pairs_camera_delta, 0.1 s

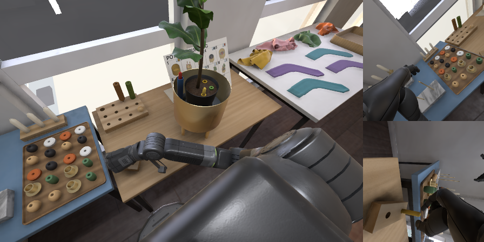R -263 151 616, -57 -3 82, -68 58 -45, 14, tips 15 26 125, 15 67 126, 6 43 75, -10 40 66, -22 39 60. L -547 209 256, -1 60 80, 36 75 -56, 96, tips 14 31 112, 21 -124 112, 4 -125 113, -13 -125 110, -29 -121 89. Base. Head -36 52. Camera 678, 2 -60 -80

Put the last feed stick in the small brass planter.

R: position x=-1 y=+7 z=+11 grip=-1 thumb thumb_x=+0 thumb_y=+0 thumb_z=+0 index index_x=+0 index_y=+0 index_z=+0 middle middle_x=+0 middle_y=+0 middle_z=-1 ring ring_x=+0 ring_y=+0 ring_z=+0 little little_x=+0 little_y=+0 little_z=+0 | L: position x=+0 y=+0 z=+0 rotation rx=+0.0 ry=-0.1 rz=+0.0 thumb thumb_x=+0 thumb_y=+0 thumb_z=+0 index index_x=+0 index_y=+0 index_z=-1 middle middle_x=+0 middle_y=+0 middle_z=+0 little little_x=+0 little_y=+0 little_z=+0 | base forward=+0 left=+0 turn_left=+0.0 | head pan=+0.1 tilt=+0.0
